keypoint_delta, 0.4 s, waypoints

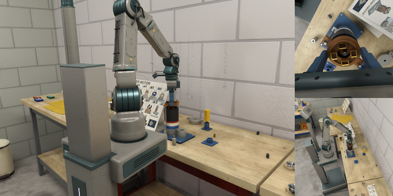R 121 307 1223, 0 100 1, 7 -1 100, 77. Base. Camera 500, -1 22 97, 100 3 0

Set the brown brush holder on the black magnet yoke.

R500510501501499508499501488 B500500500
